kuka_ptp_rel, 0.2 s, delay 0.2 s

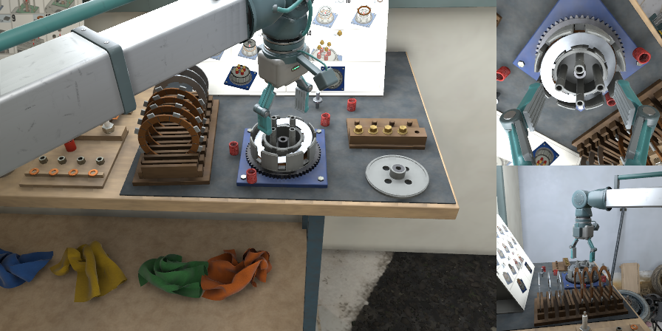R joints 40 90 162 169 1 -89 94, 660 -507 96, 2 1 -100, -72 69 -1, 77. Torso joints 640. Base. Camera -12 -528 581, 74 10 -66, 9 -99 -5

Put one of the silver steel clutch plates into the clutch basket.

; hold
